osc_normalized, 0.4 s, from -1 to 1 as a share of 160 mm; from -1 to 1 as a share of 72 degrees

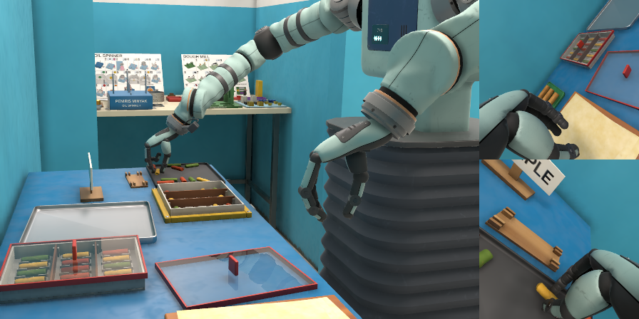R 496 -420 816, 0 0 -100, 98 -21 0, 2, tips 12 28 105, 13 50 105, 5 36 62. L 387 430 963, 0 0 -100, -98 17 0, 22, tips 13 -22 105, 17 -56 105, 3 -57 105. Base. Camera 673 1021 1166, -26 -94 -22, -96 26 2

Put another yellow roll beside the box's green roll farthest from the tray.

[0.000, -0.004, 0.058, 0.000, 0.000, 0.000, 0.99, 0.000, 0.000, 0.000, 0.000, 0.000, 0.000, 0.000, 0.000, 0.000, 0.002, -0.001, -0.001, 0.000, 0.000, 0.000, 0.45, 0.000, 0.000, 0.000, 0.000, 0.000, 0.000, 0.000, 0.000, 0.000, 0.000, 0.000, 0.000]
